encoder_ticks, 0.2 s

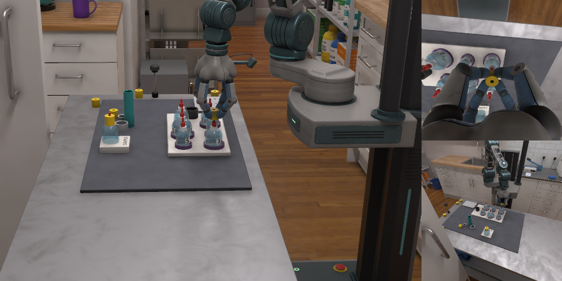R joints 53 -97 10 121 1 47 -6, 395 91 128, 2 1 -100, 65 76 2, 20, tips 0 -19 156, 20 0 156, 0 20 157, -20 0 156. Torso joints 589. Camera 539 1809 743, -7 -92 -38, -100 7 2
2650,943,2163,3429,2058,2587,1983,20,0,-19,156,20,0,156,0,20,157,-20,0,156,589

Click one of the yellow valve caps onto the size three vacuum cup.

2688,908,2207,3423,2054,2546,1982,5,0,-2,146,-9,0,138,0,-9,138,8,0,139,589
